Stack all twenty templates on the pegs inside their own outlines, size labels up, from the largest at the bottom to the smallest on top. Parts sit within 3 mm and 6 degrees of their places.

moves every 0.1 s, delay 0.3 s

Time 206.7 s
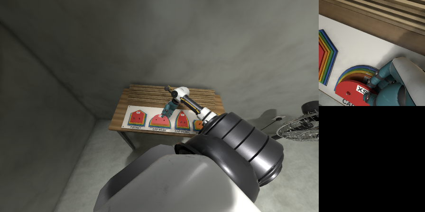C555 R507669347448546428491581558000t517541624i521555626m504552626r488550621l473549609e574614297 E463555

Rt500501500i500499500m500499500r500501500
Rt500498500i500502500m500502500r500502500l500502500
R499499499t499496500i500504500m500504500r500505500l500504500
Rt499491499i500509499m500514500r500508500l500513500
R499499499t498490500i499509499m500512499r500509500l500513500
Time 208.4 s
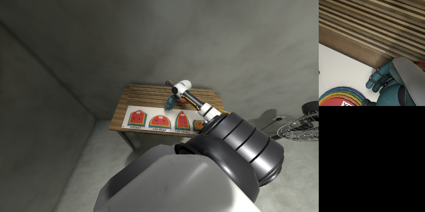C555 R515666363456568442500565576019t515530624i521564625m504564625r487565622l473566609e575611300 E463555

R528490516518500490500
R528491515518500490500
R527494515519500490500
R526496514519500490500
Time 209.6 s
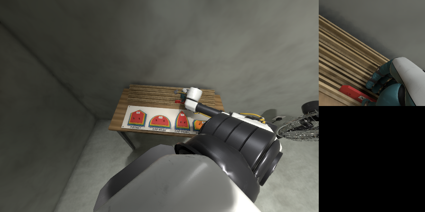C555 R547664383491599509510492599018t515530624i521564625m504563625r487564622l473566609e593600289 E463555

R498509500
R499504500
R499500500
hold
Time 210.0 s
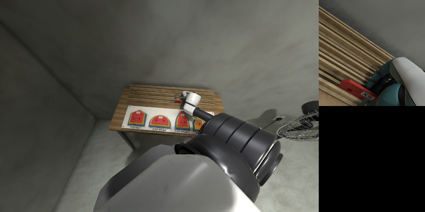C555 R547671383492599511510490599018t515530624i521564625m504563625r487564622l473566609e589607285 E463555

hold
hold
hold
R498499501
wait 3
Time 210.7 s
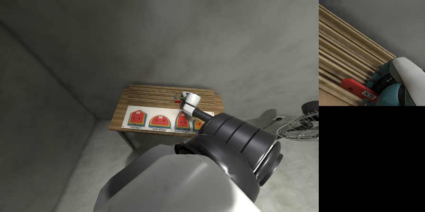C555 R547671383492599511510490599018t515530624i521564625m504563625r487564622l473566609e588608285 E463555

Rt500503500i500496500m500496500r500494500l500494500
hold
Rt500503500i500496500m500496500r500494500l500494500
Rt500503500i500495500m500496500r500494500l500494500
Rt500503500m500496500r500494500l500494500
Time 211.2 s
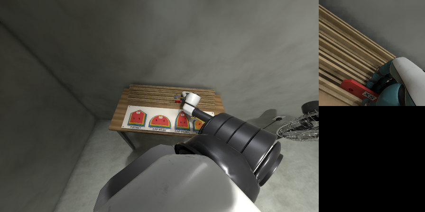C555 R547671383492599511510490599014t515532624i521561625m504560625r487560622l472561610e588608285 E463555

Rt500503500i500495500m500496500r500494500l500494500
Rt500503500i500495500m500496500
Rt500502500i500495500m500496500r501498499
R499497499501499500500t500501500i500498500m500501500r501498499l500498499
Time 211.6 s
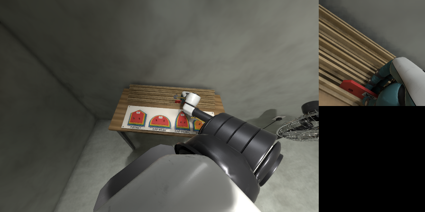C555 R547671383492599511510490599006t515535624i521556625m504556625r487554622l472554610e588608285 E463555

R499489500501492499500t502516494i499493496m500497498r501496498l501498499
R499481500500486499500t504531485i499485492m500493496r501495498l501498499
R501476498497489499500t506541476i498479488m501490494r501494497l501498499
R503479496492496500500t505538478i497477488m501491495
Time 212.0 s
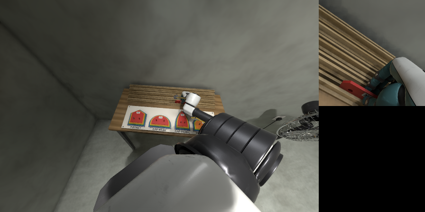C555 R547670383492599511507489599002t515536624i521553625m504554625r488552622l472552609e590606285 E463555

R505486494486500500500m501490495
R507493493482501500500i497476487
R509498493480501501500i497475487
R510499493480502501500t503536479r500497499
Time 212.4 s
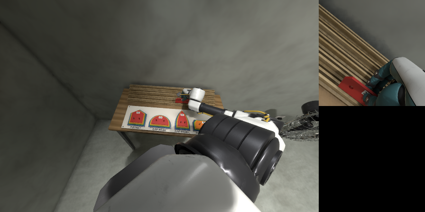C555 R548663382492600501497499600000t517540623i522554625m505552624r488550621l473550608e598590294 E463555

R512499492480502501500
R513498491480501501500
R515497490481501501500
R515497488481501502500
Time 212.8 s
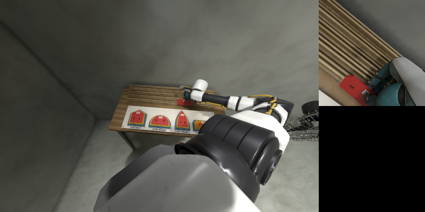C555 R553663378490596474499526597000t517540623i521554626m505552624r488550621l473550608e599579303 E463555

R517497484480501502500
R518498480480500503500
R520499475480500503500
R521499471481499503500t503535480i498474486
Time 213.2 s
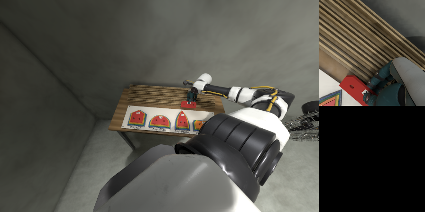C555 R559662372487585449499551586000t517540623i521554626m505552624r488550621l473550608e598576307 E463555

R521499468481499503500
R522499465480499503500
R522499463480499503500
R522497463481499503500
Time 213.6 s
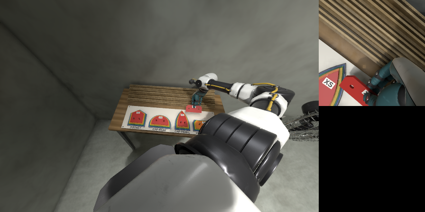C555 R566662362485571431496569572000t517540623i521554626m505552624r488550621l473550608e598574308 E463555

R521496465482499503500
R519495468483499503500
R515498474486499502500
R511502481490499501500t502535480i498473486m500489494
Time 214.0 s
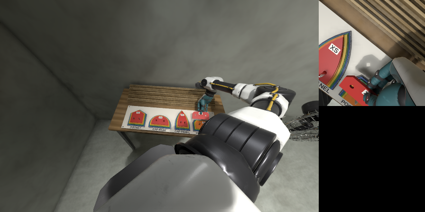C555 R576661346483546413491587548000t517540623i521554626m505552624r488550621l473550608e598574308 E463555

R506507488494499501500
R502510494
R500507497499500500500
hold
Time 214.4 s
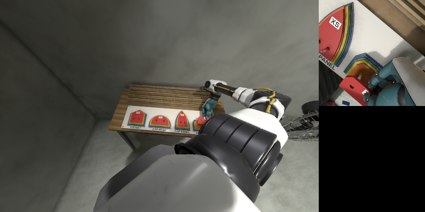C555 R581662338482532407488593534000t517540623i521554626m504552624r488550621l473550608e597581306 E463555

R499498499
hold
hold
Rt501535481i498473485
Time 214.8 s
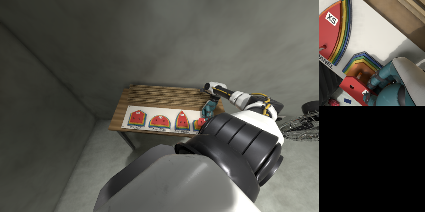C555 R582664337482531407488594533000t517540623i521554626m504552624r488550621l473550608e595584305 E463555

hold
hold
R499497499
hold
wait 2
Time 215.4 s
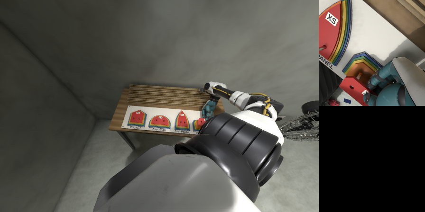C555 R582664337482531407488593533000t516540623i521554626m504552624r487550621l473550608e595584305 E463555

R500500498505501501500t501535480r500498500
R500502498509502502500
R499504498
R498505499m501489493r501496499
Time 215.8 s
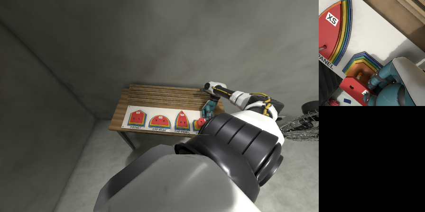C555 R582664337482533407488593535000t516540623i521554626m504552624r487550621l473550608e597582305 E463555

R498506499501500500500
R499506500502500500500
R500505499506500499500
R499502498510500499500
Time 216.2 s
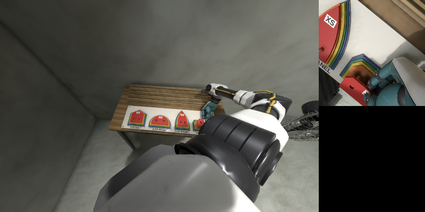C555 R582667337480538410487590541000t516540623i521554626m505552624r487549622l473550608e598580304 E463555

R499499498509500499500
hold
hold
R499498499
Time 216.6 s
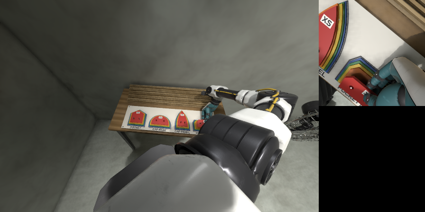C555 R582670337481547414488586550000t516540623i521554626m505552624r487549622l473550608e600573305 E463555

hold
Rt499519492i499486494m500494497r500499499
Rt499500500i500499500m500499500r500499500
Rt500498500i500502500m500502500r500502500l500502500
Rt500496500i500504500m500504500r500504500l500505500
